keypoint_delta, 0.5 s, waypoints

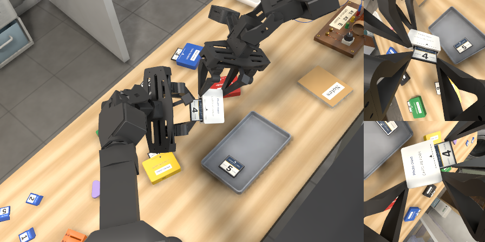R -10 651 518, -56 82 -16, -73 -57 -37, 54. L -57 641 465, 47 74 49, 0 55 -84, 42. Camera 790, -9 82 56, 99 11 0

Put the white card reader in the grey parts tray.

R500500500493494496508506503 L504503501500494510500505493
